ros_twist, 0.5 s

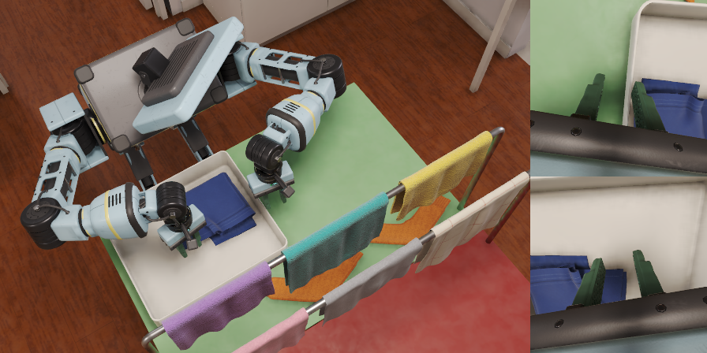R 539 -123 927, 16 -1 -99, 18 -98 4, 36. L 541 134 924, 17 1 -99, -15 -99 -3, 35. Base. Camera 1186 -210 2372, -44 22 -87, 51 86 -4

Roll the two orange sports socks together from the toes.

right_twist: {linear: {x: 0.000, y: 0.000, z: 0.000}, angular: {x: 0.00, y: 0.00, z: 0.00}}
right_gripper: {position: 0.036}
left_twist: {linear: {x: 0.000, y: 0.000, z: 0.000}, angular: {x: 0.00, y: 0.00, z: 0.00}}
left_gripper: {position: 0.035}
cmd_vel: {linear: {x: 0.024, y: 0.078}, angular: {z: 0.005}}
